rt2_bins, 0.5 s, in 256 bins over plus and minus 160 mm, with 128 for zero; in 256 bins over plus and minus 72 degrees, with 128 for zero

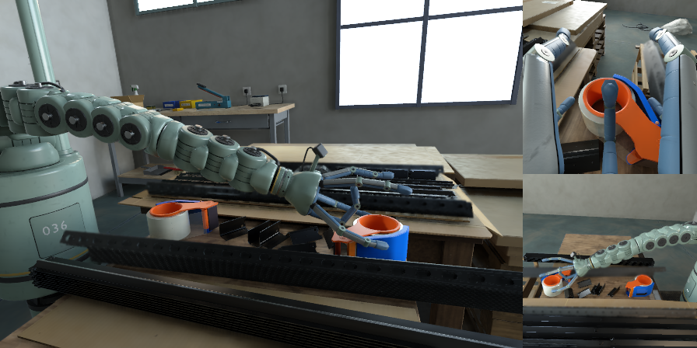R 898 283 80, 84 39 -37, 1 -69 -72, 132, tips 0 -100 191, 95 -31 192, 46 63 191, 23 -32 116, -68 -22 192. Camera 1040 -326 352, -55 79 -27, 83 56 -5

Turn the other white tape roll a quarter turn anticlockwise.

0 129 128 129 128 128 126 75 128 128 128 128 128 128 124 122 129 128 128 128 134 131 129
